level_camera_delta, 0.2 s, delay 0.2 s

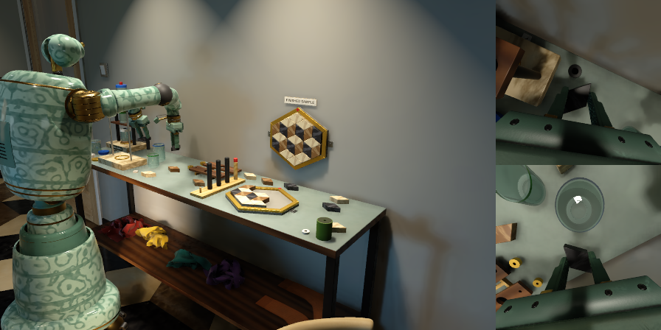R -373 460 1870, 1 100 1, -52 0 86, 37. L -568 444 2015, 18 93 33, 89 -1 -46, 37. Base. Camera 1305, 0 29 96, 100 0 0

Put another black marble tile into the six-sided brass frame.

R522447431499500501492 L515409492500468501490 B500500500
